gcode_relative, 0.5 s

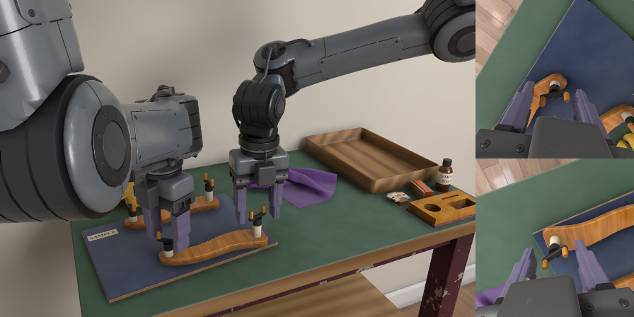R 289 -109 73, 0 0 -100, 18 98 0, 55. L 305 58 62, 0 0 -100, 90 44 0, 55. Base. Camera -294 222 480, 82 -41 -41, -44 -90 0

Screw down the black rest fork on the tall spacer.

T1 G91 G1 X-0.5 Y-0.7 Z-0.2 A-0.1 B0.1 C21.5 S32.9
T2 G91 G1 X0.5 Y-0.2 Z0.1 A-0.3 B0.0 C20.8 S34.9
